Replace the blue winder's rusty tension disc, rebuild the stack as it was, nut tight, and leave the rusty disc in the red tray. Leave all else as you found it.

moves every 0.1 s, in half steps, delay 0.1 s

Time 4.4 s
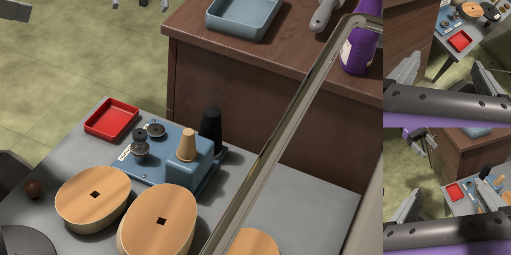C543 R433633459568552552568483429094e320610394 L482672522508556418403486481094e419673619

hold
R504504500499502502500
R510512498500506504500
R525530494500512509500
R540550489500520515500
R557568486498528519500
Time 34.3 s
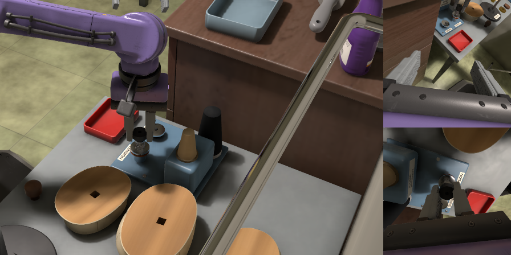C543 R485693447500600500404500472025e404620436 L482672522508556418403486481094e419673619

R500498500500362500500
R500498500500362500500
R500498500500362500500e500502500
R500498500500362500500
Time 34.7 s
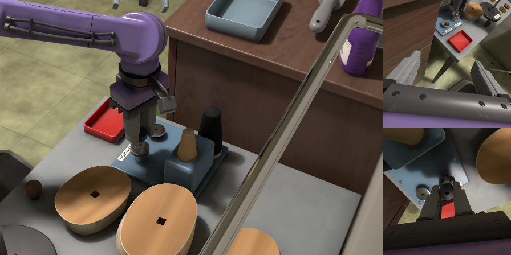C543 R485693446500600500451500413025e404621435 L482672522508556418403486481094e419673619

R500498500500362500500
R500498500500362500500
R500498500500362500500
R500498500500362500500
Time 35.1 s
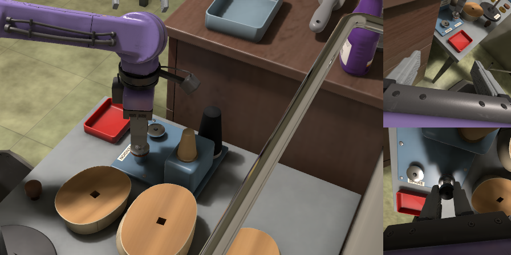C543 R485693446500600500517500402025e404621435 L482672522508556418403486481094e419673619

R500498500502364501500
R500498500502364501500
R500498500502362501500
R500498500502362501500e500500500
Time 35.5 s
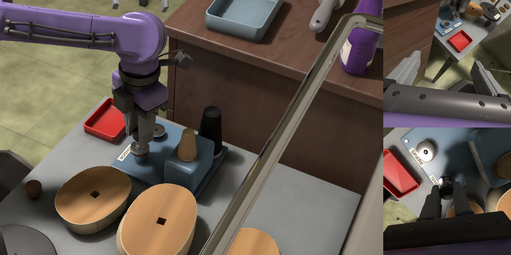C543 R485693446500600499581500442025e404622434 L482672522508556418403486481094e419673619

R500498500502362501500
R500498500502362501500
R500498500500362500500
R499498502500362500500
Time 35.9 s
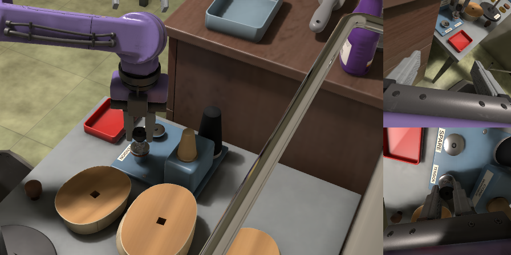C543 R485692446500600500599500516025e404622433 L482672522508556418403486481094e419673619

R499498502500362500500
R499498502500370500500
R499498502500406500500
R499498502500448500500
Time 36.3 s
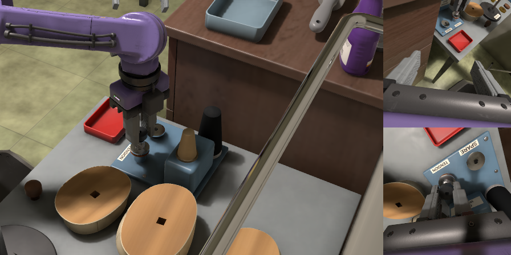C543 R485692446500600500564500577025e404623433 L482672522508556418403486481094e419673619

hold
hold
hold
hold
R500498500500506500512
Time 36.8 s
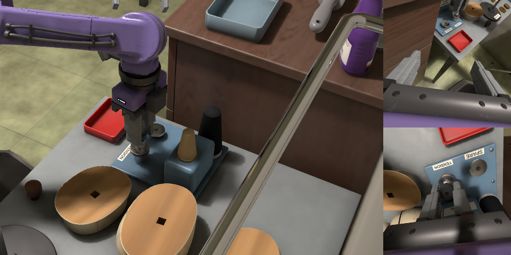C543 R485692446500600500557500582025e404623433 L482672522508556418403486481094e419673619

R500498500500518500500
R498500499500554500500
R498500499500592500500
R498500499500620500500e502492505
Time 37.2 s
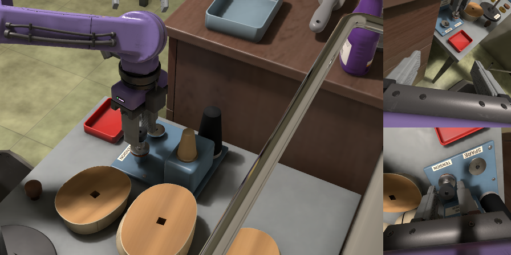C543 R485692447500600500575500566037e404623433 L482672523508556418403486481094e419673619

R500500500500634500500
R500500500500636500500
R500500500500638500500
R500500500500638500500
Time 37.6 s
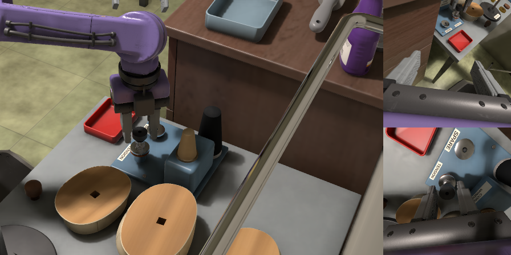C543 R485692447500600500600500507037e404622434 L482672523508556418403486481094e419673619

R500500500500638500500
R500500500500638500500
R500500500500638500500
R500500500500638500500e499492506
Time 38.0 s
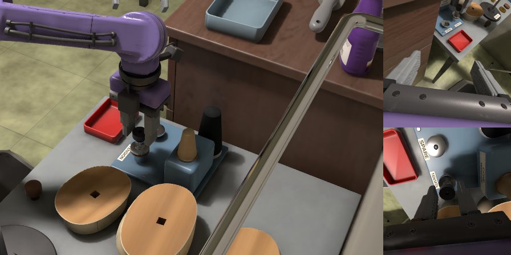C543 R485692447500600500576500435037e404622434 L482672522508556418403486481094e419673619

R500500500500636500500
R500498500500636500500
R498498499500636500500
R498498499500638500500
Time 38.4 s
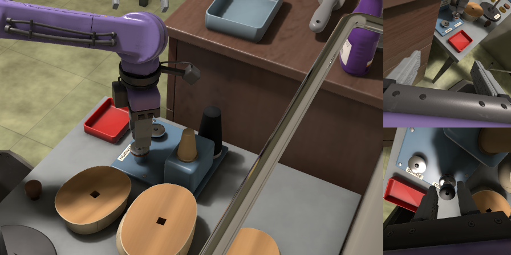C543 R485692447500600500499500400037e404621435 L482672522508556418403486481094e419673619

R498500499500638500500
R500500500500638500500
R500500500500638500500e502492510
R500500500499638502500
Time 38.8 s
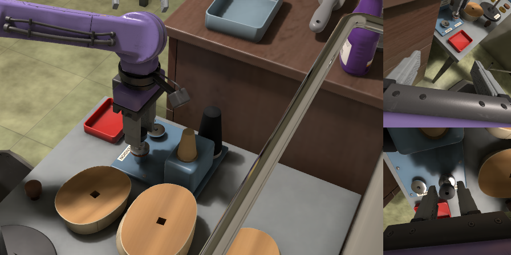C543 R485692446500600500429500430037e404620435 L482672522508556418403486481094e419673619

R500500500499638502500
R500500500500638500500
R500500500498638499500
R498500499500638500500
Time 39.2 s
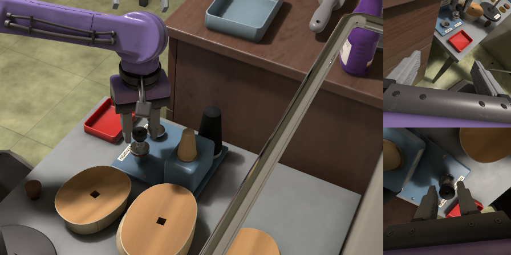C543 R485692447500600500400500490037e404619437 L482672523508556418403486481094e419673619

R498500499500630500500
R500500500500594500500
hold
R500500500500518500500
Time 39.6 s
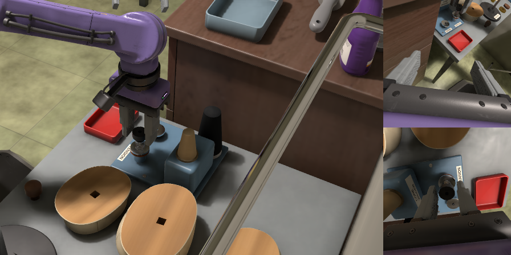C543 R485692447500600500417500556037e404619437 L482672522508556418403486481094e419673619

hold
hold
hold
R501498498500494500463
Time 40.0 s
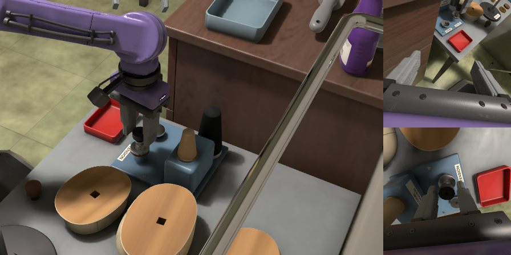C543 R485692447500600500418500557037e404619437 L482672522508556418403486481094e419673619

R501498498500482500500
R500498500500448500500
R500498500500410500500
R500498500500382500500
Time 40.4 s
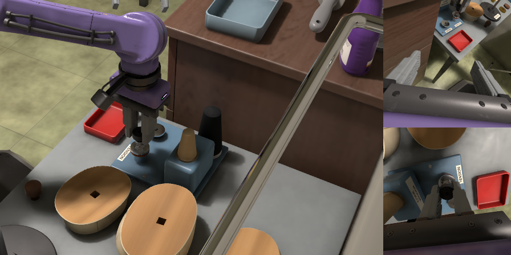C543 R485692446500600500407500537025e404619437 L482672522508556418403486481094e419673619

R500498500500370500500e500502500
R500496500500366500500
R500496500500366500500
R500496500500366500500
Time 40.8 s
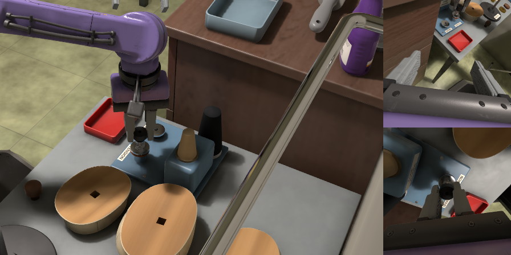C543 R485692446500600500406500465025e404620436 L482672522508556418403486481094e419673619

R500496500500366500500
R500496500500366500500
R500496500500366500500
R500494500500366500500
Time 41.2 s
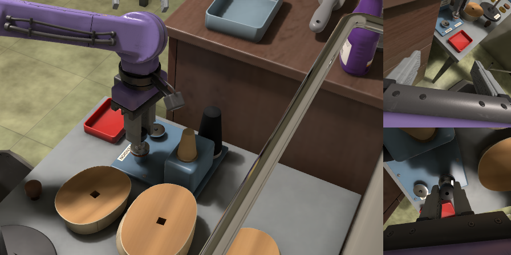C543 R485692446500600500456500410025e404621435 L482672522508556418403486481094e419673619

R500494500500366500500
R500494500500364500500
R500494500500372500500e500498500
R500496500500408500500
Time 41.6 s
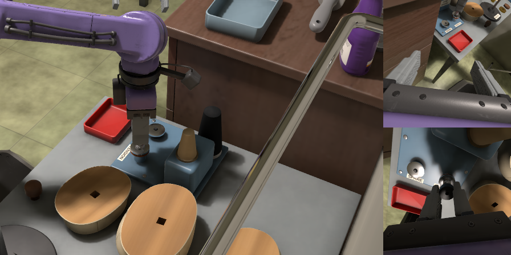C543 R485692446500600500530500404025e404621434 L482672522508556418403486481094e419673619

R500500500500448500500
hold
hold
hold
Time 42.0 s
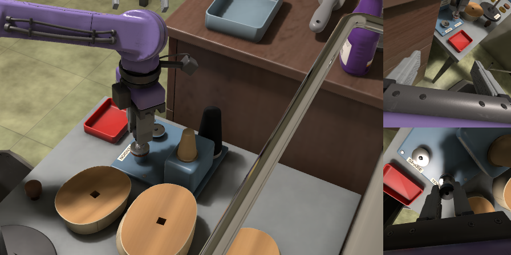C543 R485692446500600500551500414025e404621435 L482672522508556418403486481094e419673619

hold
R500488500
R497478501502502501500
R483472503500512500500
R465478509500522500500
R446496513500534500500
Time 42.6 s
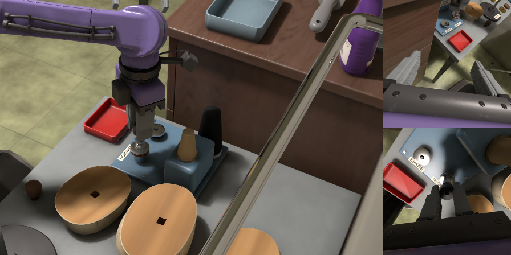C543 R484689447500600500548500412025e402618433 L482672523508556418403486481094e419673619

R435512517502542501500
R428524518502546501500
R426528519502548501500
R426530519500548500500
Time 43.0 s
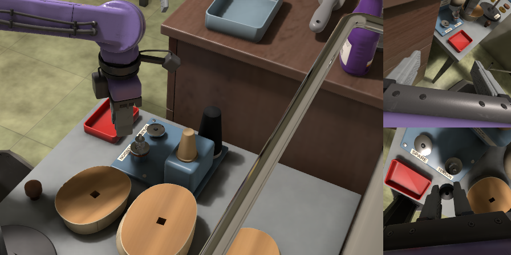C543 R474690449500600500527500404025e396611425 L482672522508556418403486481094e419673619

R426532519500548500500e468472473
R431546517499544502500e476482480
R439558514499538502500
R459570513499526502500
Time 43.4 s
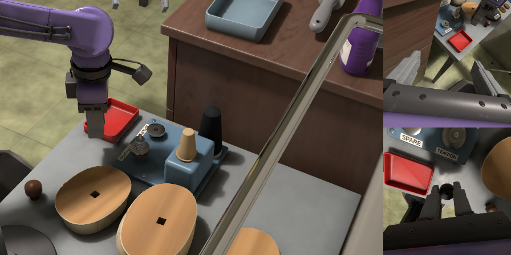C543 R462696452500600500501500400025e391608421 L482672522508556418403486481094e419673619

R478570505500514500500
R492560503
R500542500
R500524500
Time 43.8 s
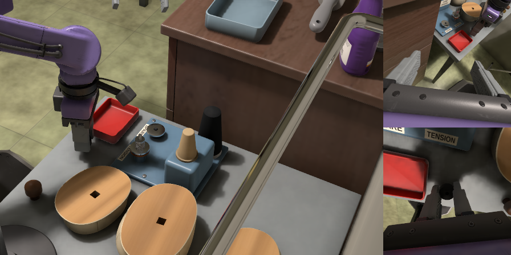C543 R458707453500600500492500400025e393612420 L482672522508556418403486481094e419673619

hold
hold
R500500500
hold
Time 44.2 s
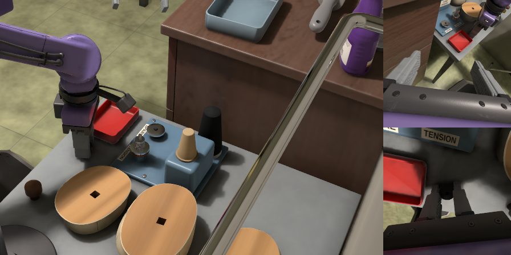C543 R458709453500600500492500400025e393613420 L482672522508556418403486481094e419673619

hold
R500500500500500500515
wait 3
R500494500
R500484500
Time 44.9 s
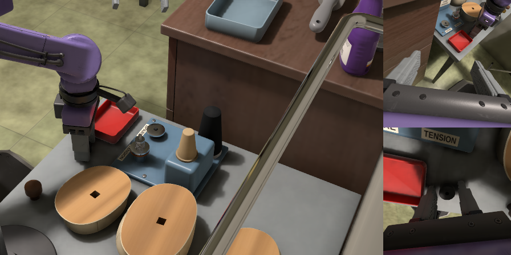C543 R458709453500600500492500400040e393613420 L482672522508556418403486481094e419673619

R503468499501500498500
R505448498501500494500
R513440495498500484500
R523444493497500472500
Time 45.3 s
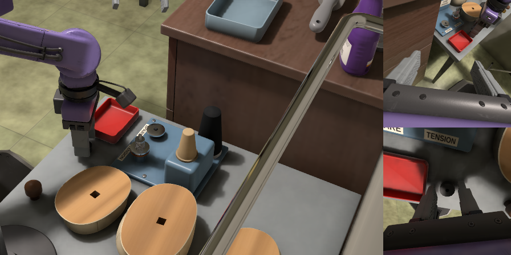C543 R459704453502600500492500400040e391609420 L482672522508556418403486481094e419673619

R531456490497500463500
R536466488496500459500
R536474488495500456500e471470491
R538478488496500455500e475470498
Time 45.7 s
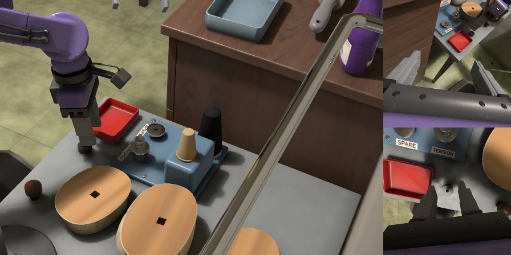C543 R464697452521598498492500400040e386604417 L482672522508556418403486481094e419673619

R537480490496500455500
R537478490496500455500
R535478489496500455500
R536478488496500455500
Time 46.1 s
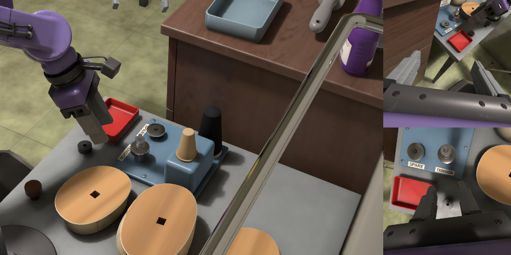C543 R471693449548587495492499400040e382599418 L482672522508556418403486481094e419673619

R535478489496500455500
R535480489497500457500
R540484489497500457500
R547494488496500459500
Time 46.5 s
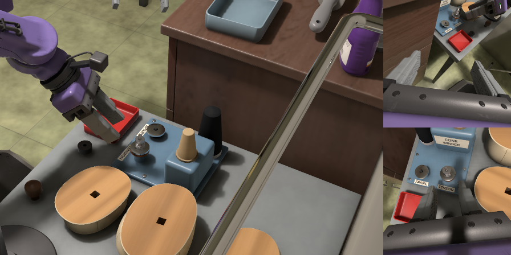C543 R476690448566575494492500400040e381599417 L482672523508556418403486481094e419673619

R551510490498500466500
R551526494
R544534495
R532532497
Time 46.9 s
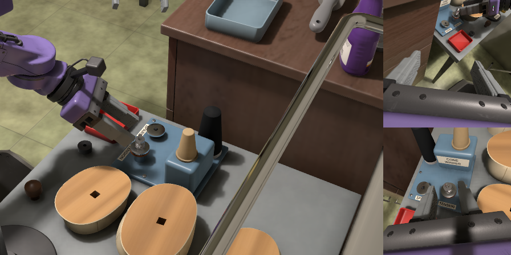C543 R484692447578563494492500400040e385609413 L482672522508556418403486481094e419673619

R519522497
R509512500
hold
R500502500
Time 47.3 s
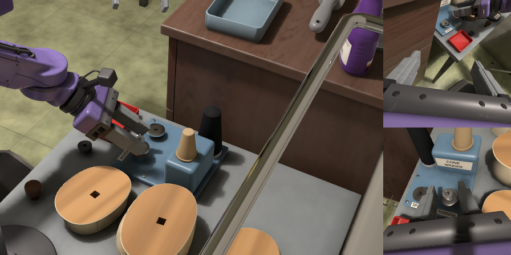C543 R487695446578562493492500400040e387612413 L482672522508556418403486481094e419673619

hold
hold
hold
R500500500501500498460
hold
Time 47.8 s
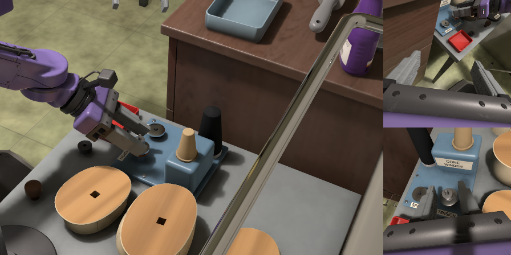C543 R487695446578562494492500400034e387612413 L482672522508556418403486481094e419673619

hold
hold
R500498500
R500488500
R500476500
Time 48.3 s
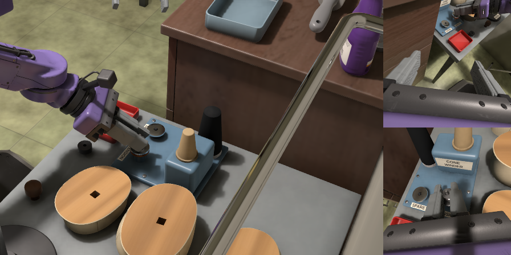C543 R487695446579561494492500400016e387612413 L482672522508556418403486481094e419673619

R500458500
R497448501
R487450501500506500500e483454514
R471464502499512502500
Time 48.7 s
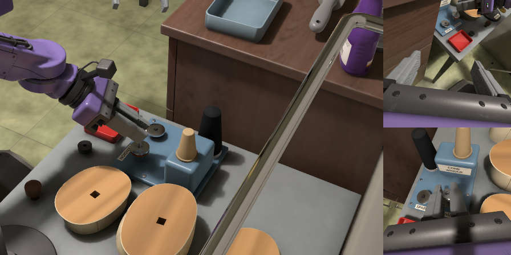C543 R487688446579561493491500400016e385607414 L482672522508556418403486481094e419673619

R443500505499524502500
R421534504499534502500
R417566505500536500500
R429582503500532500500
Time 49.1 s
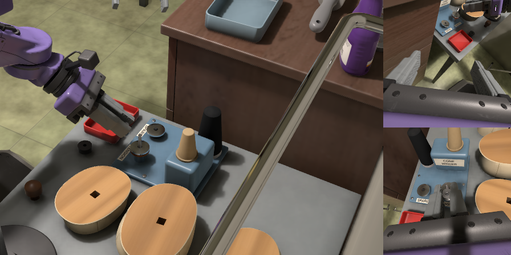C543 R475692447576562479474500404016e384604416 L482672522508556418403486481094e419673619

R455584504
R477578503500510500500
R493560501
R498544499
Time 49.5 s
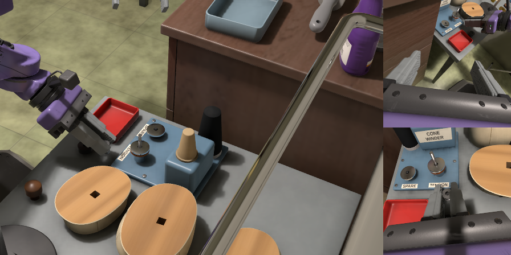C543 R471703447574562474467500405016e390610417 L482672522508556418403486481094e419673619

hold
hold
R500502500
hold
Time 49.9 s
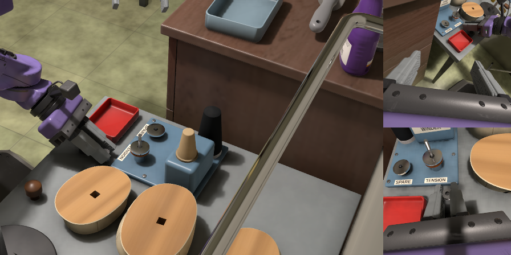C543 R471706447574562474467500405016e391613417 L482672522508556418403486481094e419673619

hold
R500500500500500500529
hold
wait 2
R500494500e499490506
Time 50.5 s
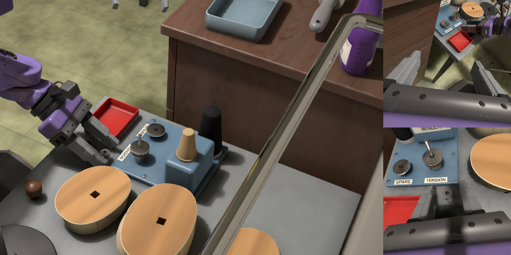C543 R471706447574562474467500405045e391613417 L482672522508556418403486481094e419673619

R500484500
R503464499
R507438499498496499500
R518422499499486497500
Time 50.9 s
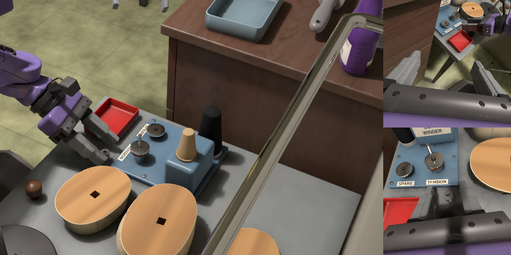C543 R471702447574562475468500405045e389609417 L482672522508556418403486481094e419673619

R533420499500472496500
R547438497501464494500
R562464495499462493500
R564494494498470495500
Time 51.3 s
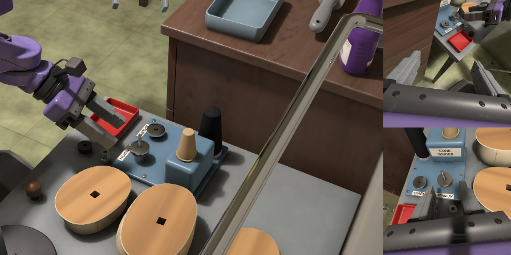C543 R478691447579560487484500401045e383606413 L482672522508556418403486481094e419673619

R557522495
R545536496
R531536499
R518526499
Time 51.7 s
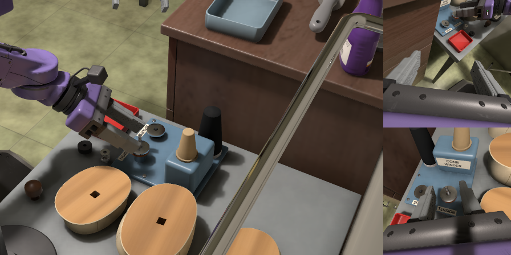C543 R487696446581559493492500400045e387612413 L482672522508556418403486481094e419673619

R509514500
R503506499
hold
hold
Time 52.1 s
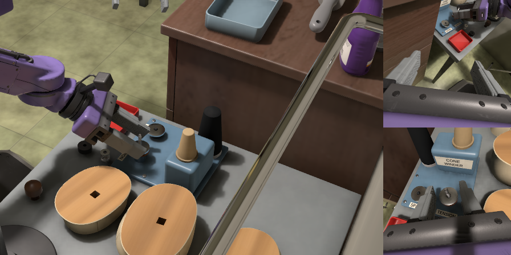C543 R487697446581558493492500400045e388614413 L482672522508556418403486481094e419673619

hold
R500500500500500500460
R500500500500500500460
R500500500500500500465
hold
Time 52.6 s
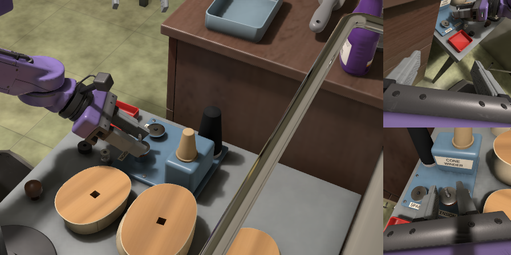C543 R487697446581558493492500400034e388614413 L482672522508556418403486481094e419673619

R500494500
R500486500e498486505
R500472500e491474505
R500458500e488466508
R500446500e483458510
